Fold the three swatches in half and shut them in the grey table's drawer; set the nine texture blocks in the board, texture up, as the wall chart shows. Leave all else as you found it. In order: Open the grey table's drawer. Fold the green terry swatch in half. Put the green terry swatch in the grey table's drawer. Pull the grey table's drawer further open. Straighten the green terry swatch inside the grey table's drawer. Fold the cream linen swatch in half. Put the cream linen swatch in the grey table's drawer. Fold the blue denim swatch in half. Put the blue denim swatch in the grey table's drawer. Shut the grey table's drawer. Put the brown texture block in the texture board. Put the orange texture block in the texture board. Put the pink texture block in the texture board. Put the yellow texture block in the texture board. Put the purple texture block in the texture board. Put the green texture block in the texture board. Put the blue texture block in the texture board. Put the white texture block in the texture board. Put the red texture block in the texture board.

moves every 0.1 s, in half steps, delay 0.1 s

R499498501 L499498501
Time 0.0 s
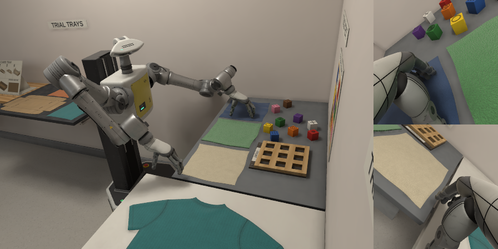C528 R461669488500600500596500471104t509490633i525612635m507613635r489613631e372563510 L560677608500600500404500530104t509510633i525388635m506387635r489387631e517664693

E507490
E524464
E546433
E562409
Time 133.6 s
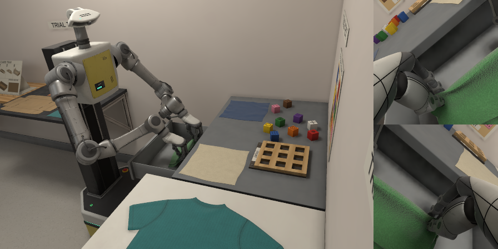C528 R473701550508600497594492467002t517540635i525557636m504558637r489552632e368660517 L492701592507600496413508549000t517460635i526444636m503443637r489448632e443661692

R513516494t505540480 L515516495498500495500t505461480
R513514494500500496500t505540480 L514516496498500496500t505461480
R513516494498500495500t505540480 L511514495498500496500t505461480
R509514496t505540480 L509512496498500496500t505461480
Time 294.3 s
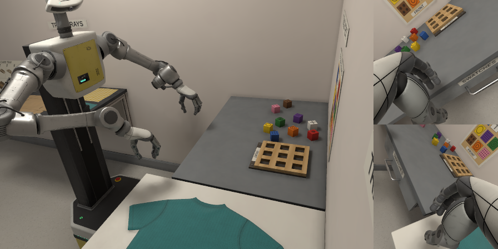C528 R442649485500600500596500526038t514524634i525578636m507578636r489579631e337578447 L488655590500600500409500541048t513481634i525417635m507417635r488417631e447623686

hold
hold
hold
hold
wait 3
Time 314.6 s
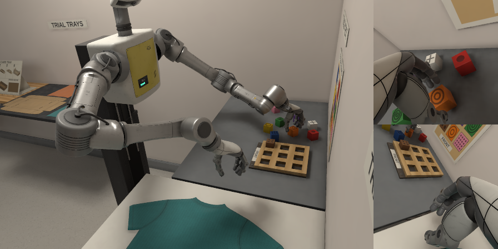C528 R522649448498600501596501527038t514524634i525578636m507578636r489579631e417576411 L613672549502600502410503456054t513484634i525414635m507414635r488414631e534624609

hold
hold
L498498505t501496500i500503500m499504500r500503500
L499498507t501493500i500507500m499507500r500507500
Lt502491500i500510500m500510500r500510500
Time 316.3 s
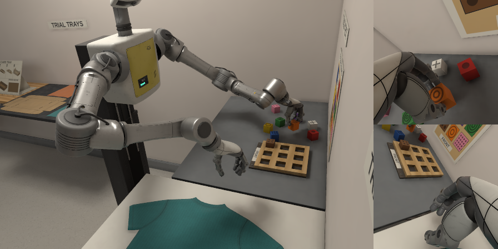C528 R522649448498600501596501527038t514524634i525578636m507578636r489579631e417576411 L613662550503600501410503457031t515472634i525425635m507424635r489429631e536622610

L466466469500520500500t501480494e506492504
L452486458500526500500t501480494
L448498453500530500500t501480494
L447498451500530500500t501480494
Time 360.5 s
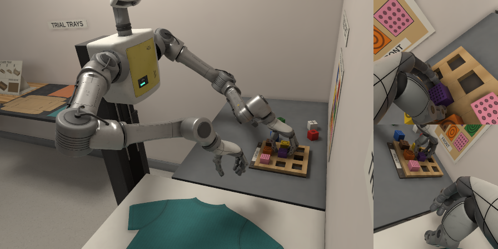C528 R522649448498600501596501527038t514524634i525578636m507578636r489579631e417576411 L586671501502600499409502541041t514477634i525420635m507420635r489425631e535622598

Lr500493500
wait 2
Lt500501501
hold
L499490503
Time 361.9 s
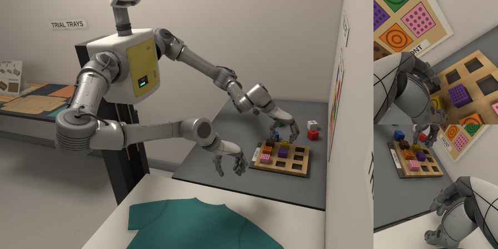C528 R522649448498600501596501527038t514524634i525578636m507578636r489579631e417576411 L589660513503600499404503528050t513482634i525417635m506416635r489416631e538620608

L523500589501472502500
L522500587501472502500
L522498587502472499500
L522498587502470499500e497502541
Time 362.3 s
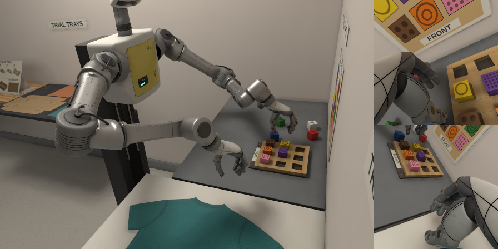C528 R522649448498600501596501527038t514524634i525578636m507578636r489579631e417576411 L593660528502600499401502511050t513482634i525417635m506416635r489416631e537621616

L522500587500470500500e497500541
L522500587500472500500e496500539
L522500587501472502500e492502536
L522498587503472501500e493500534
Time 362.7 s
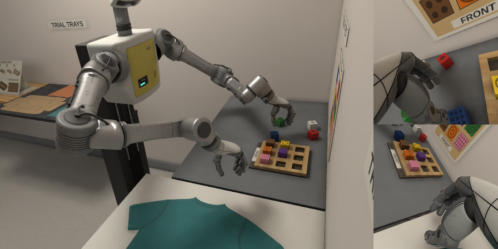C528 R522649448498600501596501527038t514524634i525578636m507578636r489579631e417576411 L598660546503600499401503489050t513482634i525417635m506416635r489416631e535622626

L522500587502472499500e493498534
L521500585500472500500e493498534
L522500587500472500500e494498531
L518508573502476499500
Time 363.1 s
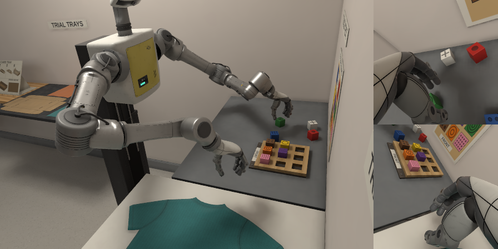C528 R522649448498600501596501527038t514524634i525578636m507578636r489579631e417576411 L603660564502600500405502469050t513482634i525417635m506416635r489416631e533622634

L512524551502482499500
L506538528500490500500
L500546511
L497542503
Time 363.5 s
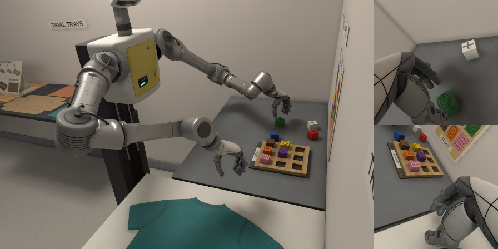C528 R522649448498600501596501527038t514524634i525578636m507578636r489579631e417576411 L606666576502600500410502457050t513482634i525417635m506416635r489416631e530624638

L497530499
L498518501
hold
hold
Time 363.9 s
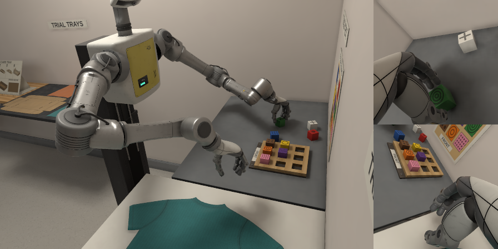C528 R522649448498600501596501527038t514524634i525578636m507578636r489579631e417576411 L606673576502600501410502457050t513482634i525417635m506416635r489416631e529626637

hold
Lt501496500i499504500m500503500r500503500
Lt501492500i499507500m500507500r500507500
L496498502t501494500i500506500m500510500r500510500
Lt501495500i500505500m500505500r500505500
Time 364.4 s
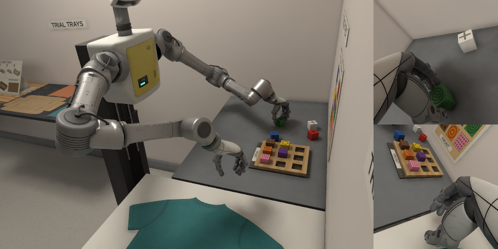C528 R522649448498600501596501527038t514524634i525578636m507578636r489579631e417576411 L606672576502600500410502457042t514478635i525421635m506420635r489419631e529626637

Lt501495500i500505500m500505500r500504500
Lt500496499i500502500m500501500r500504500
Lt501488497i500506499m500503499r500504500
Lt502480494i499510497m500505498
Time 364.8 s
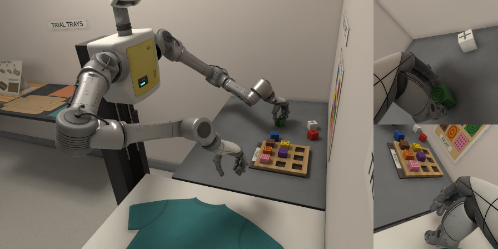C528 R522649448498600501596501527038t514524634i525578636m507578636r489579631e417576411 L605672576502600500410502457033t514475634i525425636m506425636r489428631e529626638

Lt501480495m500506498
Lt501480495i499513497m500509498r500502500
Lt501480494m500509497
Lt501480494r500502500
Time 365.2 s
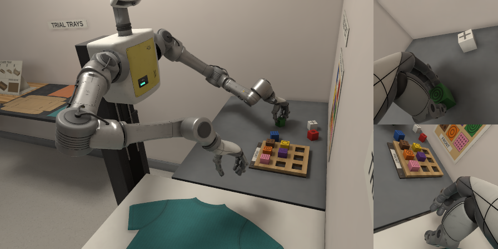C528 R522649448498600501596501527038t514524634i525578636m507578636r489579631e417576411 L605672576502600500410502457031t515472634i525426636m507425636r489430631e529626638

L498496501t501482495i498512497
L498484501t501483496i498511497m499508498
L500468500t501483496i499510497m499507498e513486500
L501450502t501484496e518478501
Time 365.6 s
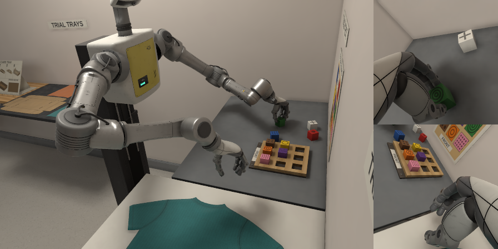C528 R522649448498600501596501527038t514524634i525578636m507578636r489579631e417576411 L605671576502600500410502457031t515473634i525426636m507426635r489432631e529626638

L498438501t501484496i499509498e517478499
L493438485500504500500t501484496e517480490
L487450466501510502500t501484496e518486481
L483470444501516502500t501485497e516492468
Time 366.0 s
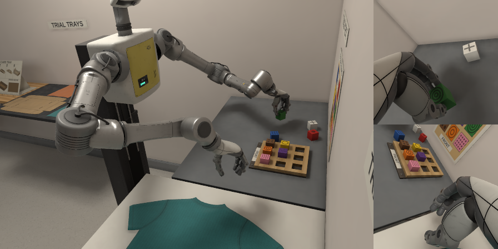C528 R522649448498600501596501527038t514524634i525578636m507578636r489579631e417576411 L605660575502600500409502458031t515473634i525426635m506426636r489432631e532622638

L477486425500520500500t501485497m500506498e514498458
L473496416500524500500t501485497
L473498416500524500500t501485496i499508498
L474498418500524500500t500486497
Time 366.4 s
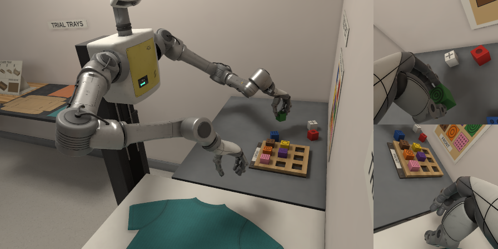C528 R522649448498600501596501527038t514524634i525578636m507578636r489579631e417576411 L601657560502600501404502470031t515473634i525426636m506426635r489432631e535621631

L474498418498524501500t500487497
L474498418498524501500t500487497e509494452
L474496418500524500500t500487497e509492452
L474496418499524498500t500487497e507494448
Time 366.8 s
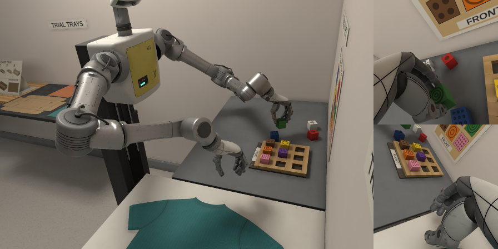C528 R522649448498600501596501527038t514524634i525578636m507578636r489579631e417576411 L596657542502600501401502487031t515473634i525426635m506426635r489432631e536621621

L474498419497524499500t500487497e505494449
L475496417498524501500t500487497
L474496418498524501500t500487497
L474496418498524501500t500486497
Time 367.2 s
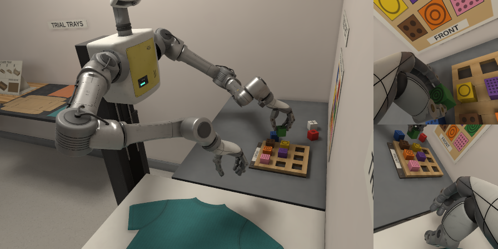C528 R522649448498600501596501527038t514524634i525578636m507578636r489579631e417576411 L591656524502600500400502505031t515474634i525426635m506426635r489432631e537620610

L474498419498524501500t500486497
L474496419499524498500t500486497e501484445
L474498418499524498500t500487497e500482443
L474496418497524499500t500487497e499482439
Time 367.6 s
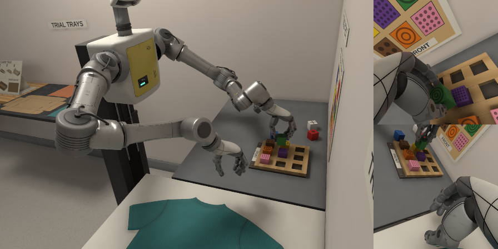C528 R522649448498600501596501527038t514524634i525578636m507578636r489579631e417576411 L585656504502600500403502525031t515473634i525426635m506426635r489432631e538617595

L475498421498522501500t500487497
L480508437498518501500t500486497
L485520456497514499500t500486497
L490532478t500486497
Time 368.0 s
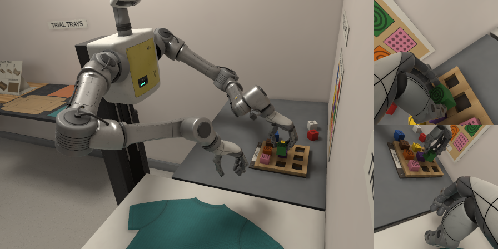C528 R522649448498600501596501527038t514524634i525578636m507578636r489579631e417576411 L581657490501600500407501537031t515473634i525426635m506426635r489432631e537615587

L496538495t500487497
L499534503t499487497
L499524503t499487497
L499510503t499486497
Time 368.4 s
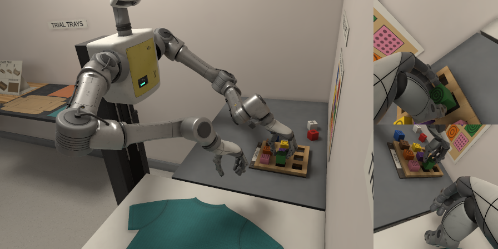C528 R522649448498600501596501527038t514524634i525578636m507578636r489579631e418576411 L580665486502600499408502540031t515474634i525426635m506426635r489432631e533618584

Lt499486497
Lt499486497
Lt499487497
Lt499487497
L499498503500502500500t499487497
L497500503500504500500t499486497
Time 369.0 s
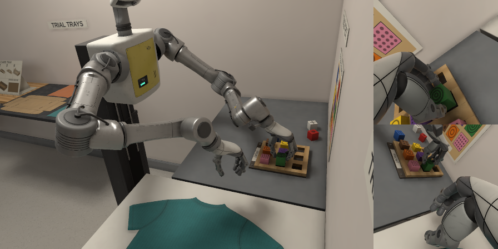C528 R522649448498600501596501527038t514524634i525578636m507578636r489579631e417576411 L580666486502600499409502540031t515474634i525426635m506426635r489432631e533618585

Lt499486497
Lt499486497
L499500503t499486497
L499504503t499487497
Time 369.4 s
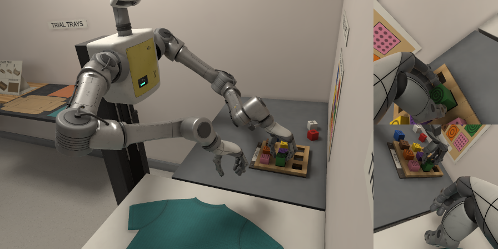C528 R522649448498600501596501527038t514524634i525578636m507578636r489579631e417576411 L580667486502600499409502542031t515474634i525426635m506426635r489432631e533618585

L499506503t499487497
L499506503t499487497
L499508503t499486497
L499508503t499486497
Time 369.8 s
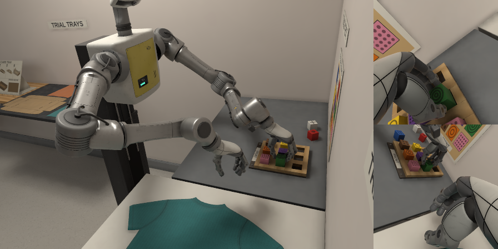C528 R522649448498600501596501527038t514524634i525578636m507578636r489579631e417576411 L580668487502600499409502542031t515474634i525426635m506426635r489432631e533619585

L499508503t499486497
L499506503t499486497
L499504503t499487497
L499504503t498487497
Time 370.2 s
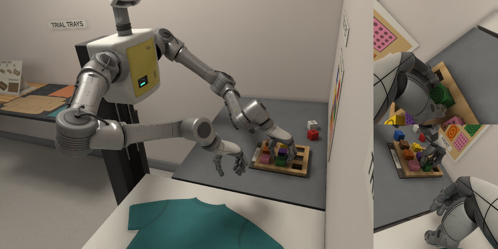C528 R522649448498600501596501527038t514524634i525578636m507578636r489579631e417576411 L580670486502600499409502542031t515474634i525426635m506426635r489432631e532619585

Lt498487497
Lt498486496
Lt498486496
Lt498485496
Lt499488498i500506499m500505499
Lt500496500i500502500m500502500
Lt500501500i500499500m500499500
Lr500499500
Lt500501500i500499500m500499500r500498500
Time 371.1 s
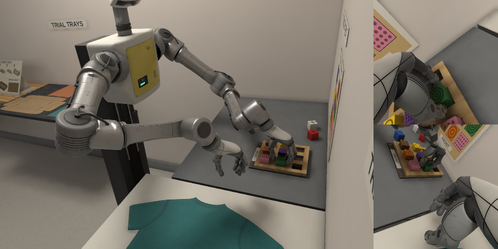C528 R522649448498600501596501527038t514524634i525578636m507578636r489579631e418576411 L580671486502600499409502542033t514475634i525425636m506425636r489432631e532620585

Li500499500m500499500r500498500
Lt500503500i500497500m500497500r500496500
Lt499506500i500494500m500493500r500491500
Li500493500m500493500r500488500
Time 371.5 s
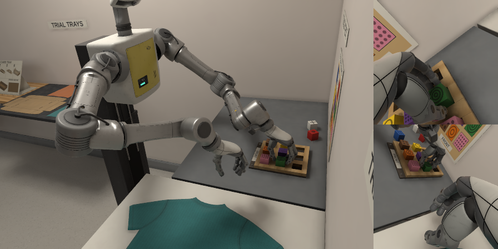C528 R522649448498600501596501527038t514524634i525578636m507578636r489579631e418576411 L580671487502600499409502542039t514477634i525423636m506422635r489428631e532620585

Lr500490500
hold
hold
hold
hold
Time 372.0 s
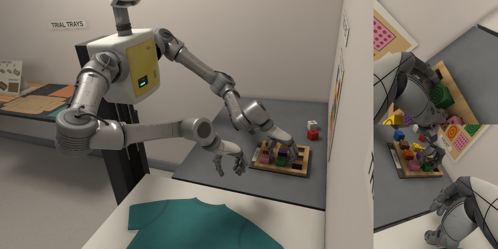C528 R522649448498600501596501527038t514524634i525578636m507578636r489579631e418576411 L580671486502600499409502542049t513482634i525417636m506417635r489416631e532620585

L497496503
L497484503
L499470503e513484499
L500454504
L501448513500498500500
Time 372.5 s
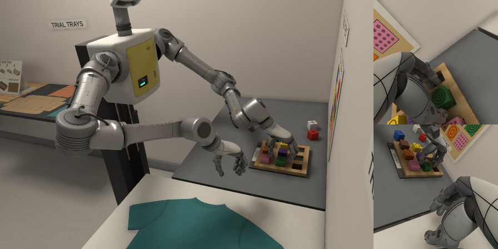C528 R522649448498600501596501527038t514524634i525578636m507578636r489579631e417576411 L580667487502600499409502542049t513482634i525417636m506416635r489416631e533619585

L504458538500494500500
L508476562500490500500
L512490580501488502500
L515496586501486502500e508508562
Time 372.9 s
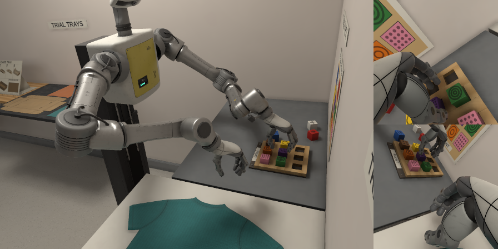C528 R522649448498600501596501527038t514524634i525578636m507578636r489579631e417576411 L581660497502600499407502536049t513482634i525417636m506416635r489416631e536618595

L514500588500484500500e507508563
L513500586502484499500
L513498586502486499500
L513498586500486500500
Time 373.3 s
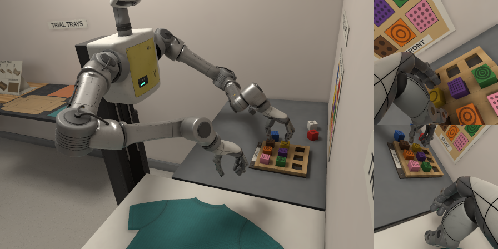C528 R522649448498600501596501527038t514524634i525578636m507578636r489579631e417576411 L584660513502600499404503527049t513482634i525417636m506416635r489416631e537620605

L514500588501486502500
L514500588501486502500e499500560
L512500585502486499500e498498558
L512502580502486499500e494500555
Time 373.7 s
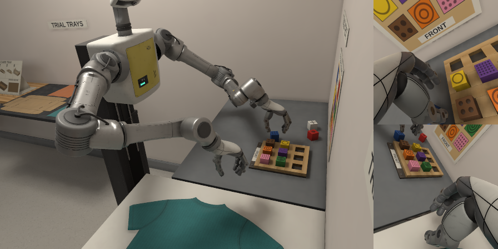C528 R522649448498600501596501527038t514524634i525578636m507578636r489579631e417576411 L587660531502600499401502517049t513482634i525417636m506416635r489416631e536622619

L508518560500490500500
L504534538500494500500
L502544519
L501544506
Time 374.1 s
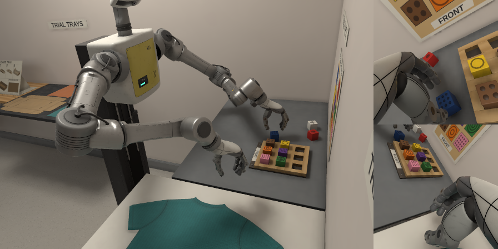C528 R522649448498600501596501527038t514524634i525578636m507578636r489579631e417576411 L588665542503600500401503510049t513482634i525417636m506416635r489416631e533623629

L498536501
L498524501
L498510501
hold
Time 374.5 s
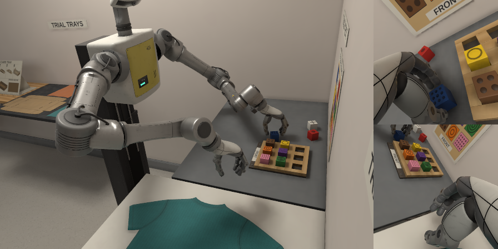C528 R522649448498600501596501527038t514524634i525578636m507578636r489579631e417576411 L589672542502600500401502510049t513482634i525417636m506416635r489416631e531626629

hold
Lt501496500i500502500m500502500r500502500
Lt501493500i500506500m500506500r500505500
Lt502490500i500509500m500509500r500508500
Lt501495500i500510500m500510500r500510500
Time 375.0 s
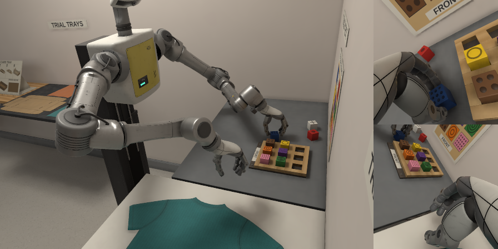C528 R522649448498600501596501527038t514524634i525578636m507578636r489579631e417576411 L589672542502600500401503510040t514477634i525421636m506421636r489420631e531626629

Lt501496500i500506500m500505500r500505500
Lt500495499i500502499m500501499r500505500
Lt501485496i499505498m500501498
Lt502477494i499510497m500504498
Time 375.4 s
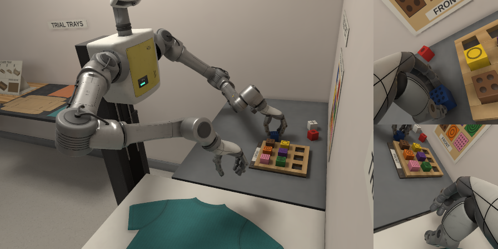C528 R522649448498600501596501527038t514524634i525578636m507578636r489579631e417576411 L588672542502600500401503510033t514474634i525425636m506425636r489428631e531626629

Lt502477493i499512497m500507498r500501500
Lt502479494i499514497m500508498r500501500
Lt502479494m500509498
Lt502479494i498514496r500501500
